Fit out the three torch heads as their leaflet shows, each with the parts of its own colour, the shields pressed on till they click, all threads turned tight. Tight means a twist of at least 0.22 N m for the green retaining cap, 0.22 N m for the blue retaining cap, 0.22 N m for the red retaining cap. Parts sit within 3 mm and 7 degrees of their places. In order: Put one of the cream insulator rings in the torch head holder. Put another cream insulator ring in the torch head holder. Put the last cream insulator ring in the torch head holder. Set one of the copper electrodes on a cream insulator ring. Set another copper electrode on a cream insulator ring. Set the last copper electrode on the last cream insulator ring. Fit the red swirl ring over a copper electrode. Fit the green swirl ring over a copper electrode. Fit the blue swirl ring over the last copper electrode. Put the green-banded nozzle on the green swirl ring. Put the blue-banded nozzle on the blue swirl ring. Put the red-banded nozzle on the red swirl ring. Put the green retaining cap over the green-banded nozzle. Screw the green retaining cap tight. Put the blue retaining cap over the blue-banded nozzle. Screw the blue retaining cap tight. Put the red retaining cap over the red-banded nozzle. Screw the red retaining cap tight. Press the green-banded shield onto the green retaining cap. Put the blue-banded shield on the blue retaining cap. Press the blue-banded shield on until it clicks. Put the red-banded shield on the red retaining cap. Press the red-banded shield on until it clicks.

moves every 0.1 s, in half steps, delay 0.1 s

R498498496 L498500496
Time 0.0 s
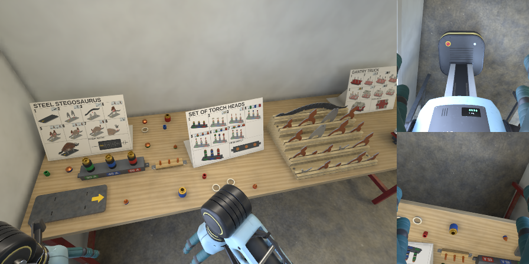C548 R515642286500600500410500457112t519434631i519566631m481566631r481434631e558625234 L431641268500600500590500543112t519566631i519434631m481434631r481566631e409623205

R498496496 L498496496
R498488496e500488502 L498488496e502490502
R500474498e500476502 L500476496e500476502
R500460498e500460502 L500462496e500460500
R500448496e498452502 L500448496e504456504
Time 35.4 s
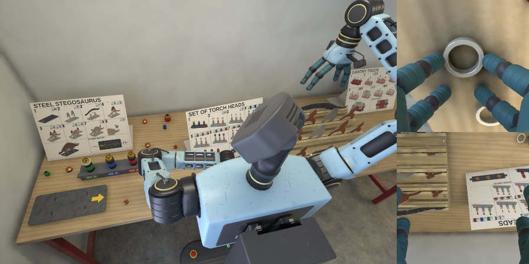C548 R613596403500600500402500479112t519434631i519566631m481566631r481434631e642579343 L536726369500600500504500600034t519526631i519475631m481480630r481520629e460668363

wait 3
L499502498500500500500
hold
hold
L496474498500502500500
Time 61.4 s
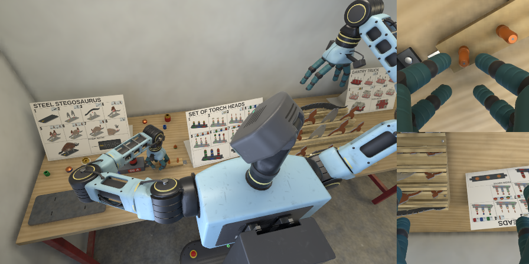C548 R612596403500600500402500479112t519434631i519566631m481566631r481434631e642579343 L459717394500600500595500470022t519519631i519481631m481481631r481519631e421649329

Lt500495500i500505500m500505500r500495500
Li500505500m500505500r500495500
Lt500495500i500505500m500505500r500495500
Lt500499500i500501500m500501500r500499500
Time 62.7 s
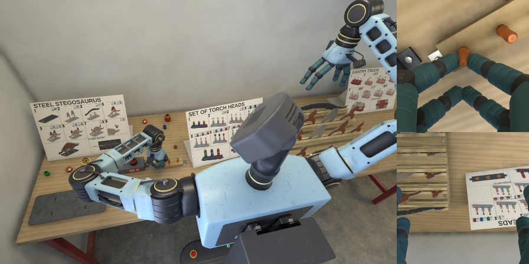C548 R612596403500600500402500479112t519434631i519566631m481566631r481434631e642579343 L459716394500600500595500470004t519510630i519490630m481494628r481505628e421648329

L479390495500488500500
L461384492500484500500
L443390487498482501500
L422402485497480499500
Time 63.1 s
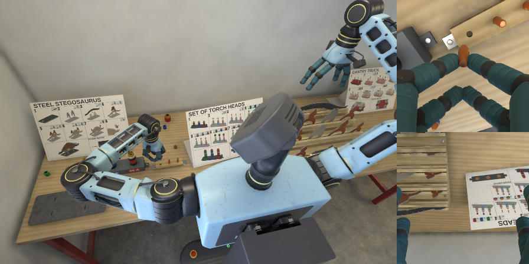C548 R612596403500600500402500479112t519434631i519566631m481566631r481434631e642579343 L456698394500600501597500476004t519510630i519490630m481494628r481505628e419642326

L406416482497480499500
L393430480500478500500
L385442479500478500500
L379454478498476501500
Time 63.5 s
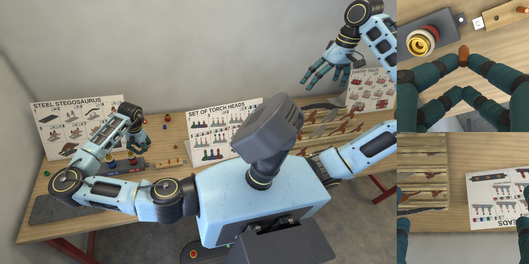C548 R612596403500600500402500479112t519434631i519566631m481566631r481434631e642579343 L441682391501600500599499488004t519510630i519490630m481494628r481505628e417636318

L376462477498476501500
L376470477499478503500
L373476477499478503500
L373482477499478503500
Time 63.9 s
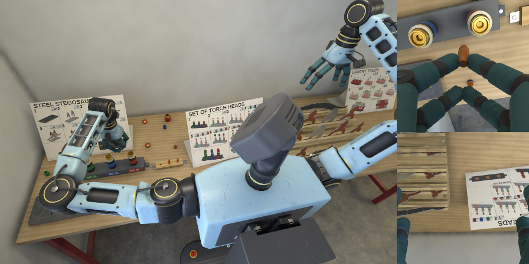C548 R612596403500600500402500479112t519434631i519566631m481566631r481434631e642579343 L419675387501600500600499502004t519510630i519490630m481494628r481505628e416634312

L372488475499478503500
L373494477499480503500
L376504477499482503500
L397532480499488503500
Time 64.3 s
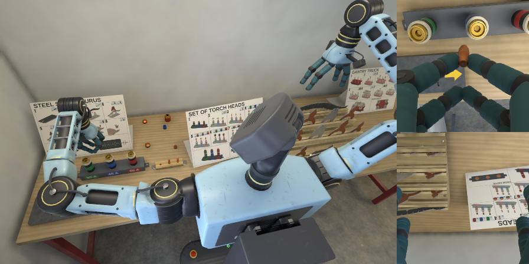C548 R612596403500600500402500479112t519434631i519566631m481566631r481434631e642579343 L399673383501600500599499514004t519510630i519490630m481494628r481505628e416633311

L427560484499492503500
L459574489
L484572494
L496548498
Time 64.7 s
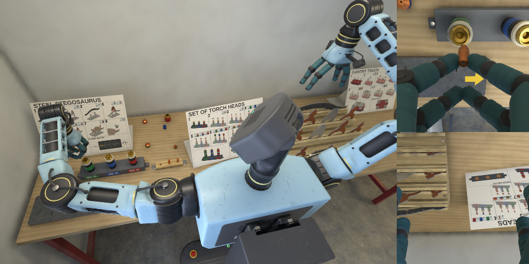C548 R612596403500600500402500479112t519434631i519566631m481566631r481434631e642579343 L381681380501600499598499521004t519510630i519490630m481494628r481505628e416635313

hold
hold
Lt500493498i500512495m500507497r500493497
L503498498t500496499i500507497m500502499r500498499
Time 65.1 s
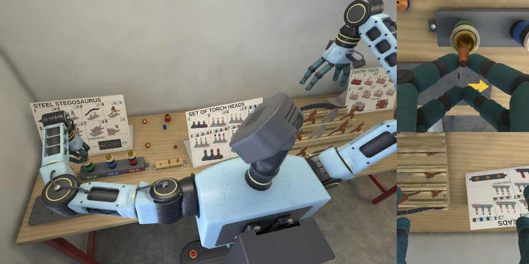C548 R612596403500600500402500479112t519434631i519566631m481566631r481434631e642579343 L380688380500600499598500521004t519510630i519490630m481494628r481505628e416636313

hold
L503500501r500497499
L502504503m500503499
L502508503501500502500
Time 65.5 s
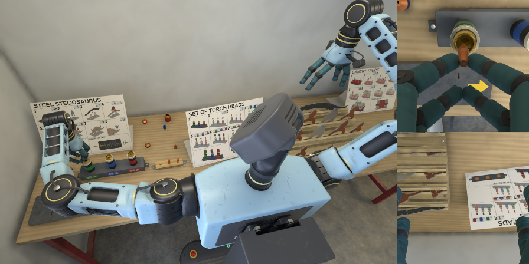C548 R612596403500600500402500479112t519434631i519566631m481566631r481434631e642579343 L380688380500600499598500521005t519511630i519490630m481493629r481506629e416636313

L503510501
L502510499
L502510499
L502510499
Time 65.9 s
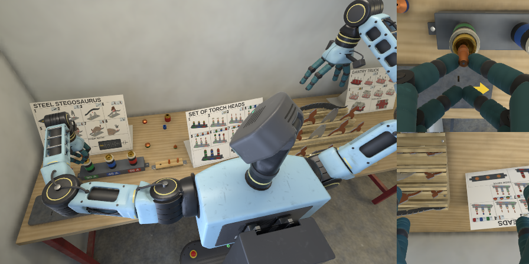C548 R612596403500600500402500479112t519434631i519566631m481566631r481434631e642579343 L380690381500600500598501521005t519511630i519490630m481493629r481506629e416636313

L503508498
L503506498
L502504499
L502506499
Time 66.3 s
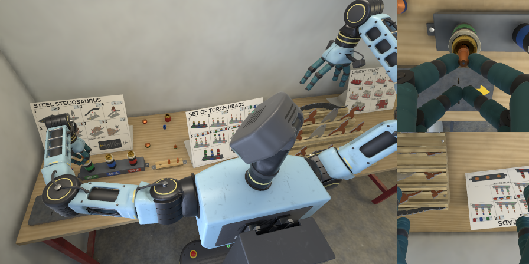C548 R612596403500600500402500479112t519434631i519566631m481566631r481434631e642579343 L380692381500600500598500521005t519511630i519490630m481493629r481506629e416637313

L502510499
L501510497
hold
hold
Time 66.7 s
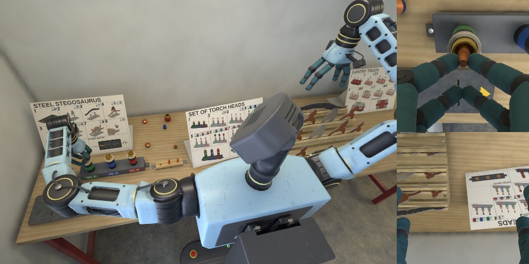C548 R612596403500600500402500479112t519434631i519566631m481566631r481434631e642579343 L380693381500600500598500521005t519511630i519490630m481493629r481506629e416637313

hold
hold
Lt500496499i500506498m500503499r500497499
Lt500498500i500502500m500501500r500499500
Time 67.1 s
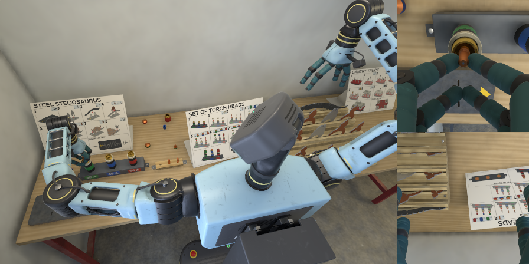C548 R612596403500600500402500479112t519434631i519566631m481566631r481434631e642579343 L380694381500600500598500521005t519511630i519490630m481493629r481506629e416637313

Lt500501500i500499500m500499500r500501500
Lt500503500i500497500m500497500r500503500
L502500499t500505500i500495500m500495500r500505500
hold
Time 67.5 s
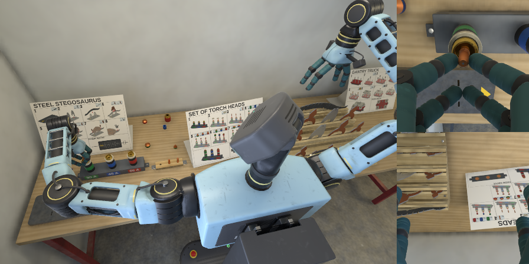C548 R612596403500600500402500479112t519434631i519566631m481566631r481434631e642579343 L380694381499600500598501521010t519513631i519487631m481491629r481508629e416637313

Li500497500m500495501r500505501
L503498498i500498500m500495501r500505501
Lt500501500r500505501
Li500499500m500496501r500504501
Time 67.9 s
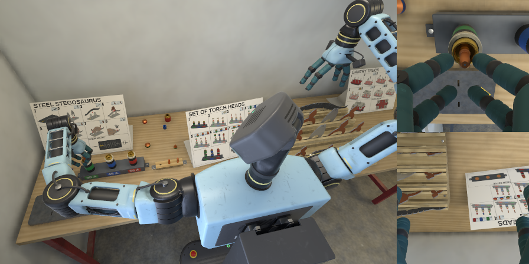C548 R612596403500600500402500479112t519434631i519566631m481566631r481434631e642579343 L380694381499600500598501521017t519517631i519483631m481486630r481514630e416637313

Lt500501500i500499500r500503501
hold
hold
Lr500501500
hold
L503498498
hold
L503498498
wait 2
L503470498t500502500i500497500m500497500r500503500
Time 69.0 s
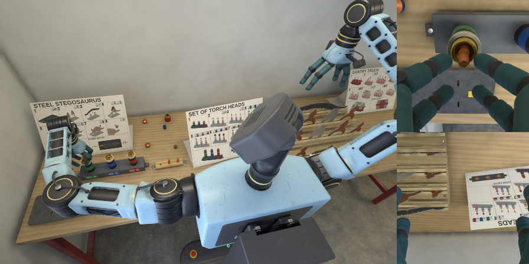C548 R612596403500600500402500479112t519434631i519566631m481566631r481434631e642579343 L380694381499600500598501521019t519518631i519482631m481483631r481518631e416637313

L510446501
L545442506500504500500t500502500i500498500r500502500
L584456514500510500500
L614476519500514500500
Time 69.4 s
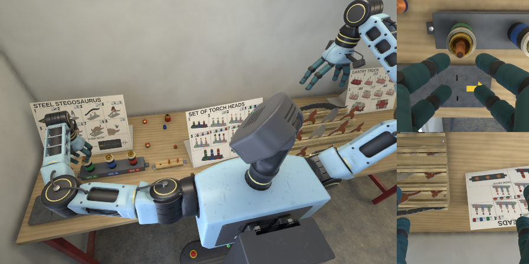C548 R612596403500600500402500479112t519434631i519566631m481566631r481434631e642579343 L383687381499600500598501521023t519520631i519480631m481480631r481520631e416636312

L627488523499518498500
L632498524501520497500e498496504
L635502525501520497500e499498513
L634506523501522497500e500502522
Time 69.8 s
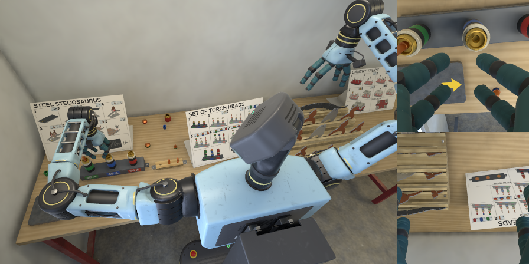C548 R612596403500600500402500479112t519434631i519566631m481566631r481434631e642579343 L400684385499600500599501512024t519520631i519480631m481480631r481520631e416635310

L632508524499522498500e502508532
L632510524499524498500
L632514524501524497500
L632518524501524497500
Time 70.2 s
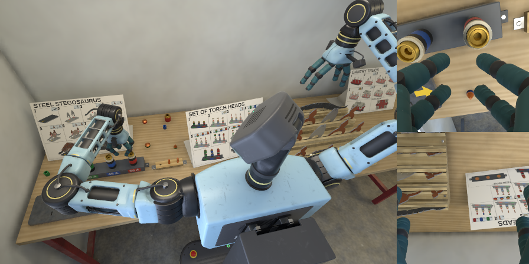C548 R612596403500600500402500479112t519434631i519566631m481566631r481434631e642579343 L424685390499600500600501499024t519520631i519480631m481480631r481520631e416636315

L629522524501522497500
L629526524501522497500
L627532523501520497500
L620544521501520497500e529524575
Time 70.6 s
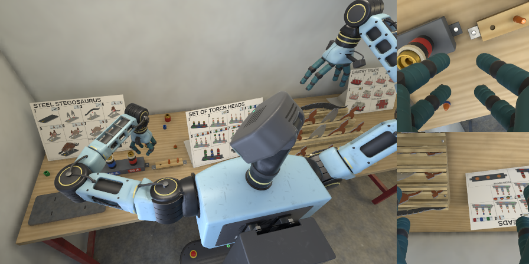C548 R612596403500600500402500479112t519434631i519566631m481566631r481434631e642579343 L447689395499600500599501485024t519520631i519480631m481480631r481520631e418640326

L609554518499518498500
L581560513501514497500
L551560507502510499500
L524542503
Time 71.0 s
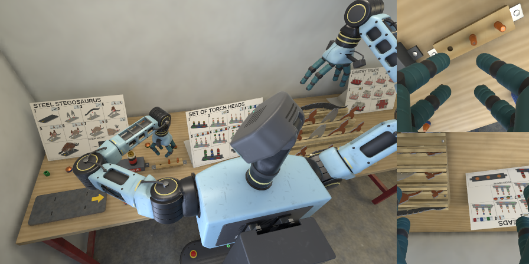C548 R612596403500600500402500479112t519434631i519566631m481566631r481434631e642579343 L469698400500600499596500472024t519520631i519480631m481480631r481520631e423644338

L509520499
hold
hold
hold
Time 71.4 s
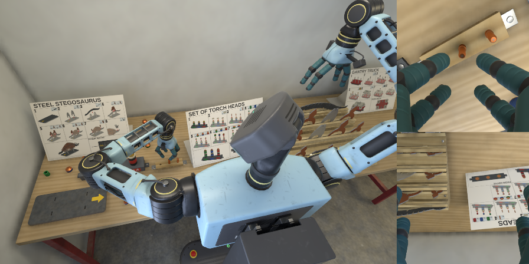C548 R612596403500600500402500479112t519434631i519566631m481566631r481434631e642579343 L472704400500600500595500470024t519520631i519480631m481480631r481520631e425647340

hold
hold
L498500497
L496500498
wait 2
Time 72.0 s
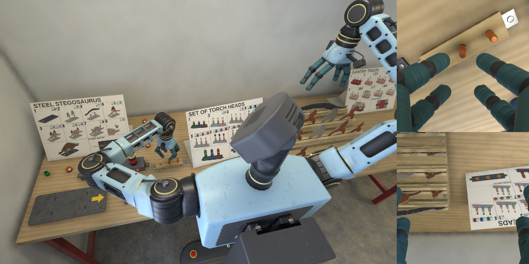C548 R612596403500600500402500479112t519434631i519566631m481566631r481434631e642579343 L472704400500600500595500470024t519520631i519480631m481480631r481520631e425647339

hold
L499512491
L497528485
L497544481
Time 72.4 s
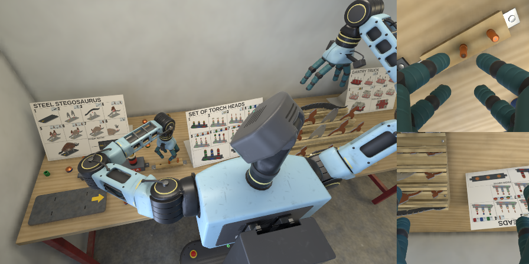C548 R612596403500600500402500479112t519434631i519566631m481566631r481434631e642579343 L471705400500600500595500470024t519520631i519480631m481480631r481520631e424647339

L495552482
L497552485
L497546492
L499528496
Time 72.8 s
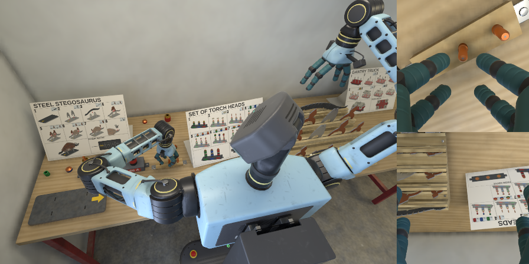C548 R612596403500600500402500479112t519434631i519566631m481566631r481434631e642579343 L471714397500600500595500470024t519520631i519480631m481480631r481520631e424649337

L501514497
hold
hold
hold
Lt500495500i500505500m500504500r500495500
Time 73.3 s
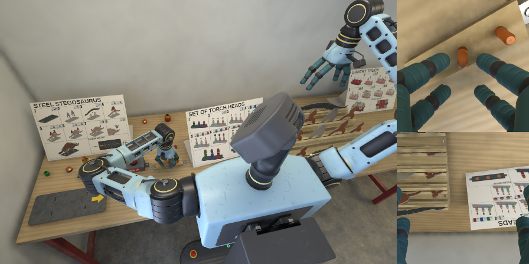C548 R612596403500600500402500479112t519434631i519566631m481566631r481434631e642579343 L471717397500600500595500470024t519520631i519480631m481480631r481520631e424651337

L499498498
Lt500495500i500505500m500504500r500495500
Lt500495500i500505500m500504500r500495500
Lt500495500i500505500m500504500r500495500
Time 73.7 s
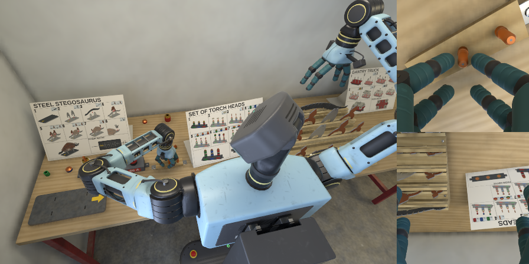C548 R612596403500600500402500479112t519434631i519566631m481566631r481434631e642579343 L471717397500600500595500470014t519515631i519485631m481484631r481515631e424651337

Lt500495500i500505500m500504500r500495500
Lm500504500r500496500
Lt500501500i500500499m500504500
Lt500495498i500508497m500505498r500494498
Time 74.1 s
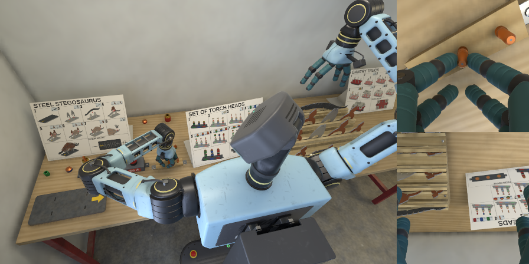C548 R612596403500600500402500479112t519434631i519566631m481566631r481434631e642579343 L471717397500600500595500470007t519511632i519488632m481488631r481510631e424651337

Lt500490495i500515493m500511494r500488494
Lt500486494i500520491m500516492r500483491
Lm500513493
hold
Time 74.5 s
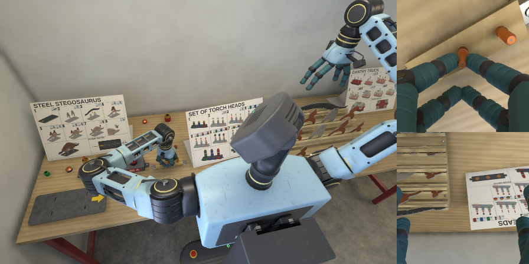C548 R612596403500600500402500479112t519434631i519566631m481566631r481434631e642579343 L471717397500600500595500470004t519510630i519489631m481493628r481505629e424651337

hold
L501470497
L496438498500498500500
L482406498500492500500
L464392493500484500500
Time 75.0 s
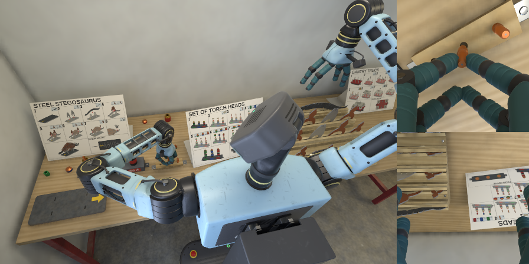C548 R612596403500600500402500479112t519434631i519566631m481566631r481434631e642579343 L470712397500600501596500471004t519509630i519489631m481493628r481505629e424649336

L434396489500478500500
L410410484497476499500
L388428481497472499500
L377444479497470499500
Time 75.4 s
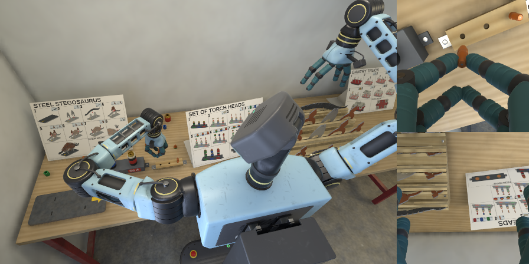C548 R612596403500600500402500479112t519434631i519566631m481566631r481434631e642579343 L458693395500600501599500483004t519509630i519489631m481493628r481504629e420642330

L372458478498470501500
L370468479498470501500
L367478478499472503500
L367484478501472502500
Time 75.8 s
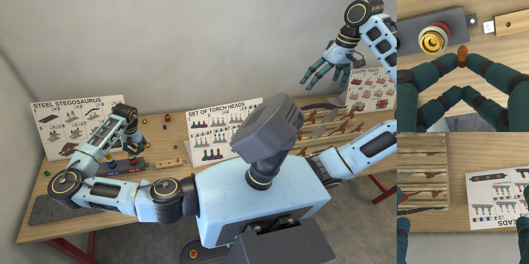C548 R612596403500600500402500479112t519434631i519566631m481566631r481434631e642579343 L435685391501600500600499502004t519509630i519489631m481493628r481504629e417637318

L369492477501474502500
L373500477498476501500
L396512481498482501500
L426522487499488503500
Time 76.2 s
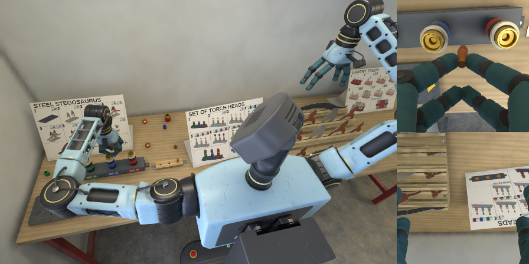C548 R612596403500600500402500479112t519434631i519566631m481566631r481434631e642579343 L415684388501600500599499516004t519509630i519489631m481493628r481505629e416635312

L461518492
L485510496
Lt500489495i500520490m500512494
hold
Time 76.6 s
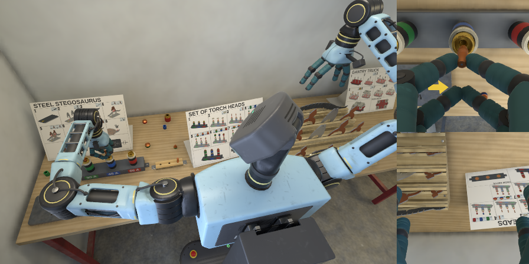C548 R612596403500600500402500479112t519434631i519566631m481566631r481434631e642579343 L405688386501600500598500521004t519509630i519489631m481493628r481505629e416636311

hold
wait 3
L504498499
hold
hold
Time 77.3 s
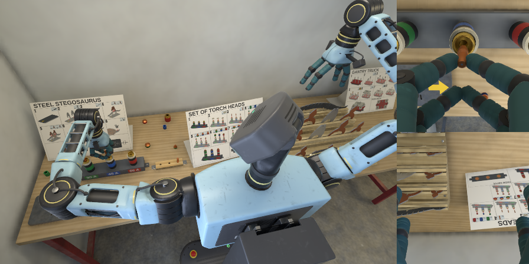C548 R612596403500600500402500479112t519434631i519566631m481566631r481434631e642579343 L405688386500600500598500521004t519509630i519489631m481493628r481505629e416636311

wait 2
L502500499
L500504500
L500508500
L502512499
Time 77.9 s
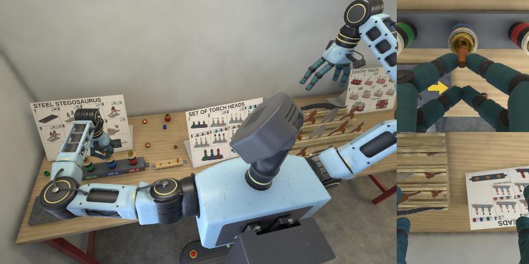C548 R612596403500600500402500479112t519434631i519566631m481566631r481434631e642579343 L405688387500600500598500521004t519509630i519489631m481493628r481505629e416636311

L502512499
L502510499
L502508499
L501506497
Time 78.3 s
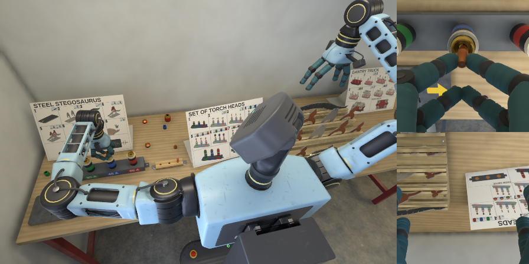C548 R612596403500600500402500479112t519434631i519566631m481566631r481434631e642579343 L405690387500600500598500521004t519509630i519489631m481493628r481505629e416636311

L501506497
L502506496
L503510498
L503510498
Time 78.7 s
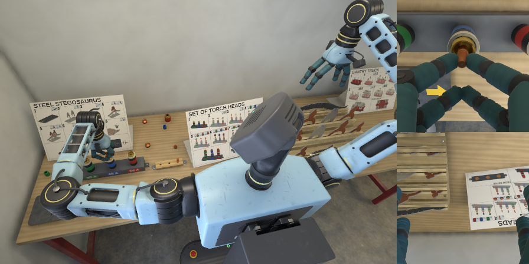C548 R612596403500600500402500479112t519434631i519566631m481566631r481434631e642579343 L405692387500600500598500521004t519509630i519489631m481493628r481505629e416636311

L502508499
hold
hold
Lt500490496i500518491m500511495r500489494
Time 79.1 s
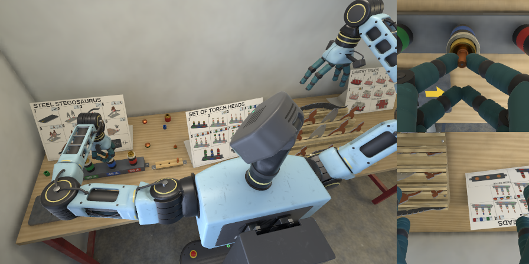C548 R612596403500600500402500479112t519434631i519566631m481566631r481434631e642579343 L405693387500600500598500521004t519509630i519489631m481493628r481505629e416637311

Lt500495498i500508497m500505498r500495498
Lt500501500i500499500m500499500r500501500
Lt500503500i500497500m500497500r500503500
Lt500504500i500496500m500496500r500504500
